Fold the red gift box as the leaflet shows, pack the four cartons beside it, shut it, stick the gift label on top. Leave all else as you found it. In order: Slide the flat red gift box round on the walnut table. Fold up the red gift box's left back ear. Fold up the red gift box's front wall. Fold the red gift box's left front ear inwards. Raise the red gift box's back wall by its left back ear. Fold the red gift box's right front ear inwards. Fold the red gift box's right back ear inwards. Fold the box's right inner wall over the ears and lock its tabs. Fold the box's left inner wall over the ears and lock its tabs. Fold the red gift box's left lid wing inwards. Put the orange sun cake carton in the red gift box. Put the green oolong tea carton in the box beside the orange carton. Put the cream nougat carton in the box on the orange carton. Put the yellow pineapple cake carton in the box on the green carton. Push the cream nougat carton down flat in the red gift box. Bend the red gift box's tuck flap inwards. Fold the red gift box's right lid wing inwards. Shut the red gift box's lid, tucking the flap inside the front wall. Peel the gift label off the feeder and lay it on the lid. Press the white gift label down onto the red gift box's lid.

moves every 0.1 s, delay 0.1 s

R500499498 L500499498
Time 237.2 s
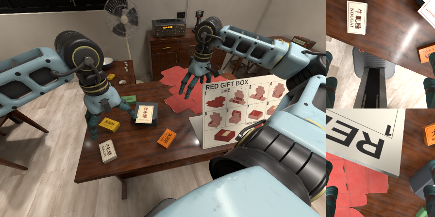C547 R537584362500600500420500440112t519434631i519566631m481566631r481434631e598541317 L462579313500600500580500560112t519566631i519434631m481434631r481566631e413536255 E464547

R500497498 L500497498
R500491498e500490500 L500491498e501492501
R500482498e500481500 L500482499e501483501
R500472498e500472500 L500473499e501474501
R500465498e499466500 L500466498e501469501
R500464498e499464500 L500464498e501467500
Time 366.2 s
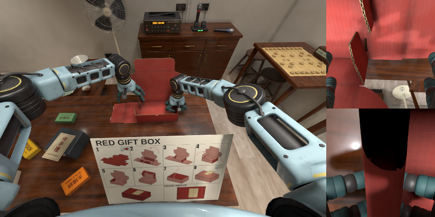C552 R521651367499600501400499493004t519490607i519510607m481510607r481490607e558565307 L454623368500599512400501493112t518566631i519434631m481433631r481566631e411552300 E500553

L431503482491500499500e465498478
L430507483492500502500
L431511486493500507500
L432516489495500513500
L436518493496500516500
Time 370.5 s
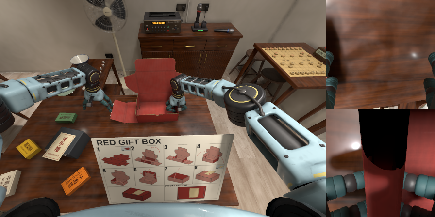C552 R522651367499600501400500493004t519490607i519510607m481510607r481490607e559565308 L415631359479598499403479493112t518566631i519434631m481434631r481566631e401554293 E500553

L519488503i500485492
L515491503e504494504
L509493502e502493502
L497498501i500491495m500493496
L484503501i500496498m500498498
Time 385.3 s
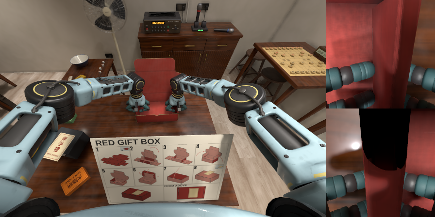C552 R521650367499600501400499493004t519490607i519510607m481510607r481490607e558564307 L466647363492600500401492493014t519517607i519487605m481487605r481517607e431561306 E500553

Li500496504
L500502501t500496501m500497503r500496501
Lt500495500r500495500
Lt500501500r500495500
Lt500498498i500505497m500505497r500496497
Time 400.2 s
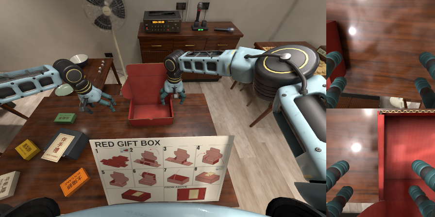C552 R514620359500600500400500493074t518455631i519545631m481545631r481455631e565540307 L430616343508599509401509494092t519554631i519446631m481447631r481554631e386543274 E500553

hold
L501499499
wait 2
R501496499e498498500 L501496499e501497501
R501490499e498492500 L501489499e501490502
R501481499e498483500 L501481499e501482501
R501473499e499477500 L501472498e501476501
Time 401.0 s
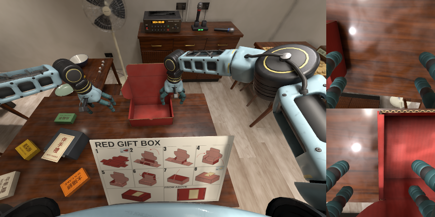C552 R514620359500600500400500493074t518455631i519545631m481545631r481455631e565539307 L430616343508599509401509494092t519554631i519446631m481447631r481554631e386542274 E500553

R501469498e500473500 L501468498e500473501
R501468498e499472500 L501467499e501471501
R501469498e499473500 L501469499e501472502
R502471499e499474500 L501471499e501472502
R501471499e499474500 L501471499e501472502
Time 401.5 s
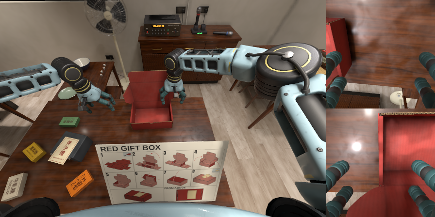C552 R514618359500600500400500493074t518455631i519545631m481545631r481455631e565538307 L430614343508599509401509494092t519554631i519446631m481447631r481554631e386542274 E500553

R501472499e498474500 L501471499e501471502
R501472499e498474500 L501471499e501472502
R501473498e498474500 L501472499e501473502
R501473498e498475500 L501473499e501474502
R501477498e498478501 L501478499e501476502
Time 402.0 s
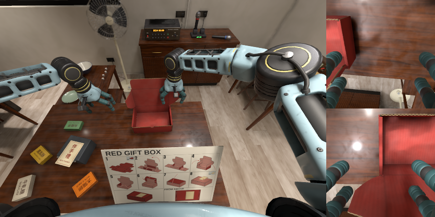C552 R514618359500600500400500493074t518455631i519545631m481545631r481455631e565538307 L430614343508599509401509494092t519554631i519446631m481447631r481554631e386542274 E500553

R501484499e497484501 L501484499e502480503
hold
hold
hold
hold
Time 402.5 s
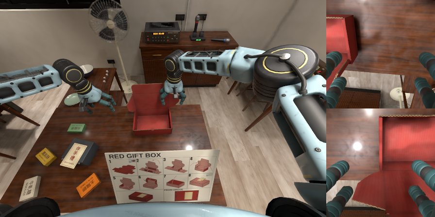C552 R514620359500600500400500493074t518455631i519545631m481545631r481455631e565540307 L430616343508599509401509494092t519554631i519446631m481447631r481554631e386543274 E500553

hold
L498506483500505501500
L494515467500511502500
L488525447499519503500
R501499498 L484532433498525503500
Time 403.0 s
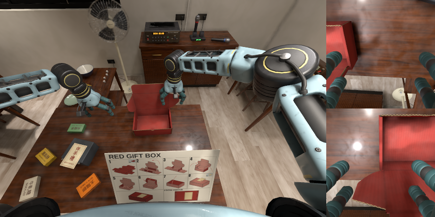C552 R514620359500600500400500493074t518455631i519545631m481545631r481455631e565540307 L428620335507599509400507503092t519554631i519446631m481447631r481554631e383545268 E500553

L482536423498528504500
L481538419498530504500
L482539417497530504500
L482539417497531504500
L482539418497530504500
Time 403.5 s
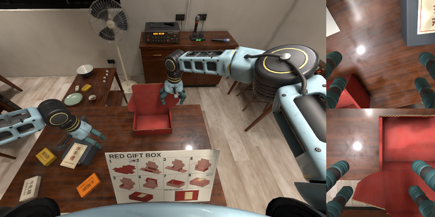C552 R514620359500600500400500493074t518455631i519545631m481545631r481455631e565540307 L420636305504600504409502542092t519554631i519446631m481447631r481554631e376552245 E500553

L482539420497529504500
L483538425498523504500e501492454
L485537432498518503500e503488467
L487534442e501486481
L489530453e501489489
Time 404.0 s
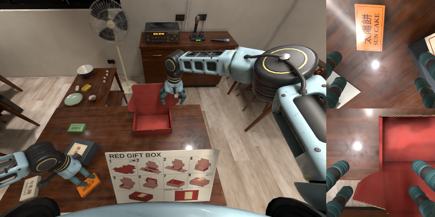C552 R514620360500600500400500493074t518455631i519545631m481545631r481455631e565541308 L413651276501600501427500568092t519554631i519446631m481446631r481554631e377550227 E500553

L493520468e502493495
Le501496499
hold
hold
hold
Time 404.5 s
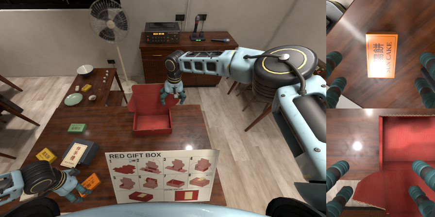C552 R514620360500600500400500493074t518455631i519545631m481545631r481455631e565541307 L412657268501600500427500569092t519554631i519446631m481446631r481554631e377548225 E500553

hold
L503511502500501501500t500495500i500506500m500505500r500495500
L506522504
L507533505t500495500m500505500r500495500
L507536505t500495500i500506500m500505500r500495500
L506536503t500495500i500506500m500505500r500495500
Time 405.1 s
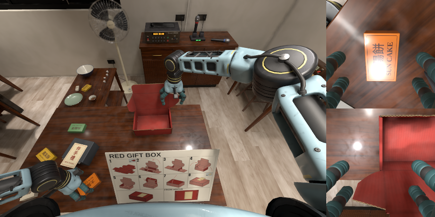C552 R514620360500600500400500493074t518455631i519545631m481545631r481455631e565541308 L413664270500600500428500569081t519549631i519451631m481451631r481549631e376553236 E500553

L504531501t500495500i500506500m500505500r500495500
L502521500t500495500i500505500m500505500r500495500
L501511499t500495500i500505500m500505500r500495500
Lt500495500i500505500m500505500r500495500
Lt500495500i500505500m500505500r500495500
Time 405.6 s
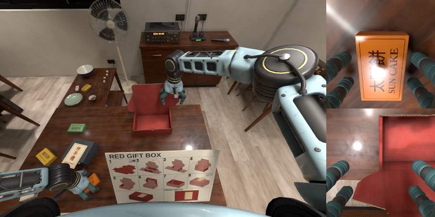C552 R514620360500600500400500493074t518455631i519545631m481545631r481455631e565541307 L414674270500600500428500569066t519541631i519459631m481458631r481543631e377557244 E500553

Lt500495500i500505500m500505500r500495500
Lt500495500i500505500m500505500r500495500
Lt500495500i500505500m500505500r500495500
Lt500495500i500505500m500505500r500495500
Lt500495500i500505500m500505500r500495500
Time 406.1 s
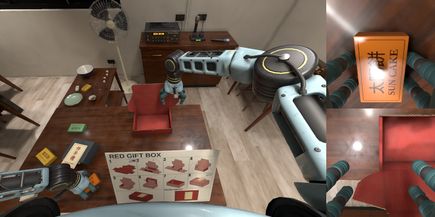C552 R514620360500600500400500493074t518455631i519545631m481545631r481455631e565541307 L414674270500600500428500569053t519534631i519465631m481465631r481535631e377557244 E500553

Lt500501500i500500501m500505500r500495500
Lt500498500i500503500m500503500r500497500
Lt500493499i500511499m500509499r500491499
Lt500488498i500517497m500516497r500485497
Lt500488497i500518496m500518496r500482496
Lt500489498i500518496
Lr500484497
R505496501501493501500 L501490497
R512491505503482503500 L500475494
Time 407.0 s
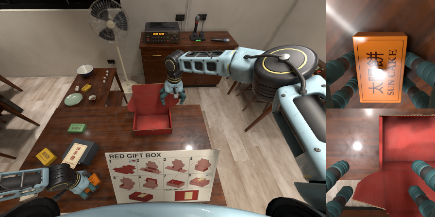C552 R514620360500600500400500493074t518455631i519545631m481545631r481455631e565541307 L414674270500600500428500569049t519532631i519467631m481467631r481533631e376557244 E500553

R520485510505469506500 L498457491
R526481513506459507500 L497444488
R529478515507453508500e532498494 L497436489497499496500e506463446
R530478516508451508500e530500494 L497433491490499489500e510465451
R530477517508450509500e527502494 L506438506487497488500
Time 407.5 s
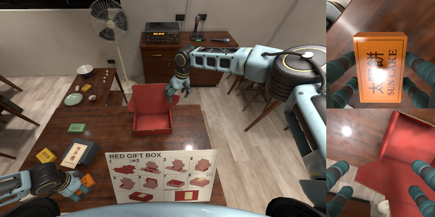C552 R522614365490599504415494448074t518455631i519545631m481545631r481455631e577540306 L413656267502600498427502569049t519532631i519467631m481467631r481533631e377545224 E500553

R530478518508450508500e522507496 L523450531488492493500
R530478519508450508500e517508496 L539462553494488502500
R530478519508450508500e510508498 L549470567502485508500
R530479518507452508500e502508500 L552474573508483510500
R528480516507454508500e494507502 L553475574511483509500
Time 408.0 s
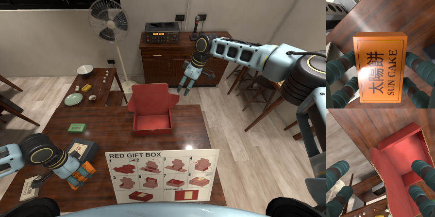C552 R533605372476597503468495405074t518455631i519545631m481545631r481455631e584542304 L423638282505599490419510558049t519532631i519467631m481467631r481533631e376551239 E500553

R522484511506464507500e491506503 L553476574510482506500
R514490505504477504500e492505503 L553477574507482503500
L553477575504482501500
L553477575502482500500
R501499499 L553477575501483499500
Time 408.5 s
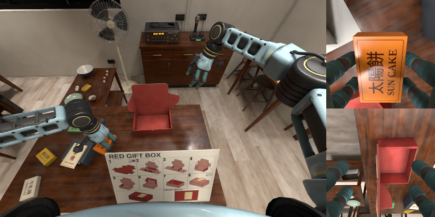C552 R539600376469595497507500400074t518455631i519545631m481545631r481455631e582544305 L443629313499600499407499537049t519532631i519467631m481467631r481533631e385558272 E500553

L553476573501483499500
L554474567501483499500
L556470558501484500500
L558466547501486500500
L559463537502487500500e559486537
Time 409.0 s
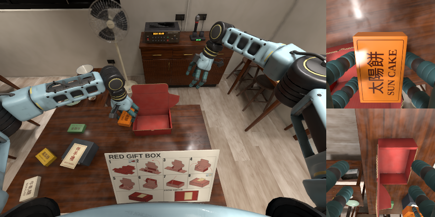C552 R539600376469595497507500400074t518455631i519545631m481545631r481455631e582544304 L464620340499600499401499514049t519532631i519467631m481467631r481533631e407559294 E500553

L559461530502488499500
L559460526502489499500
L556462523501490499500
L552465520501491499500
L539473515501493500500
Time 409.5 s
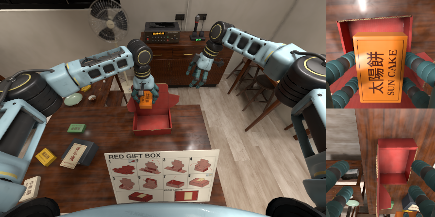C552 R539600376469595497507500400074t518455631i519545631m481545631r481455631e581544304 L487604352499600499400499498049t519532631i519467631m481467631r481533631e430552305 E500553

L524483509
hold
L502497501501499499500
L498499499
hold
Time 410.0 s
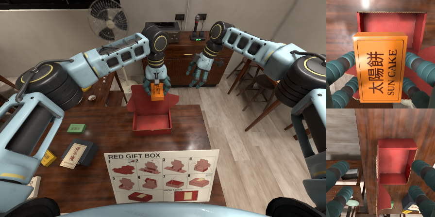C552 R539600376469595497507500400074t518455631i519545631m481545631r481455631e581544304 L495599356499600500400499493049t519532631i519467631m481467631r481533631e437550306 E500553

hold
hold
hold
L498499499
R498499498
L497499499
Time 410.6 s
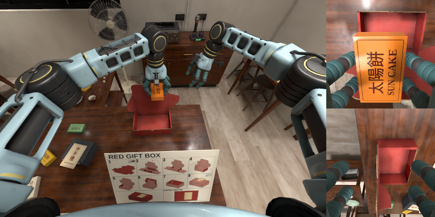C552 R539600376469595497507500400074t518455631i519545631m481545631r481455631e581544304 L495599356500600500400500493049t519532631i519467631m481467631r481533631e436550306 E500553

L498499499
hold
hold
hold
R500502498e496504501 L499502498e502501501
R500508498e496509501 L499508498e502507501
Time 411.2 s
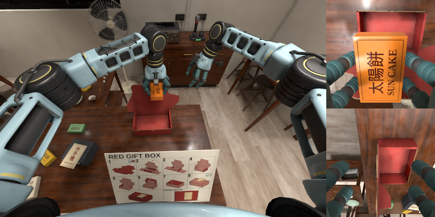C552 R539600376469595497507500400074t518455631i519545631m481545631r481455631e581544304 L494599356500600500400500493049t519532631i519467631m481467631r481533631e436550306 E500553

R500515498e497517501 L499515499e502515501
R499522498e497523501 L500522499e503521501
R500526498e497526501 L500526499e503523500
R499525498e497525501 L500525499e502523501
R500523498e497524501 L499523498e502523501
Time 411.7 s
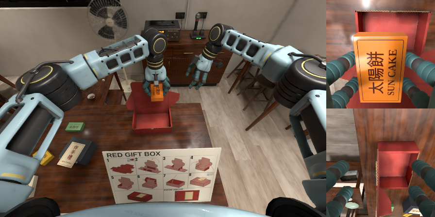C552 R539602376469595497507500400074t518455631i519545631m481545631r481455631e581545304 L495601356500600500400500493049t519532631i519467631m481467631r481533631e436551306 E500553

R499519498e496521500 L499519498e502521501
R499522498e496525501 L499522498e502524501
R499523498e496526501 L499523498e502525501
R500524498e497527501 L499525499e502526501
R500524498e497526501 L499524499e502525501
